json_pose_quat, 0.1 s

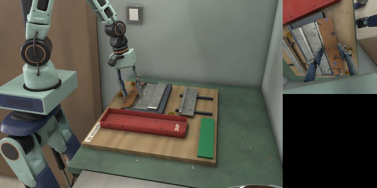R 359 162 67, 23 1 -97, -97 -3 -24, 58. Base. Camera 715 -981 644, -24 86 -44, 96 26 0
{"arm": {"position": [0.359, 0.162, 0.067], "rotation": [0.087, -0.714, 0.691, -0.080], "gripper": 0.058}, "base": [0.000, 0.000, 0.000]}

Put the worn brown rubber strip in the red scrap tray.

{"arm": {"position": [0.358, 0.162, 0.066], "rotation": [0.092, -0.712, 0.691, -0.085]}}
